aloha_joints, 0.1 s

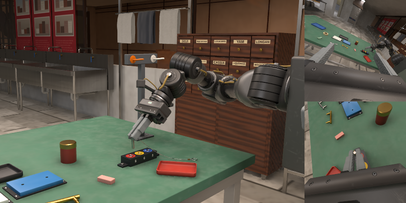R joints 109 124 -83 141 -69 -2 -69, 309 -549 89, 72 0 -69, -3 -100 -3, 7. L joints 64 34 -19 117 -62 14 -76, 496 84 311, 14 -99 -7, -96 -15 24, 110. Torso joints 584. Camera 839 225 361, -60 -78 -18, -79 61 1
[1.109, 0.597, -0.329, 2.048, -1.082, 0.251, -1.322, 1.00, 1.908, 2.160, -1.442, 2.463, -1.207, -0.044, -1.210, 0.06, 0.584]

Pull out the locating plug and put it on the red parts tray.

[1.110, 0.597, -0.329, 2.047, -1.083, 0.251, -1.321, 1.00, 1.750, 2.129, -1.337, 2.460, -1.182, 0.074, -1.078, 0.00, 0.583]
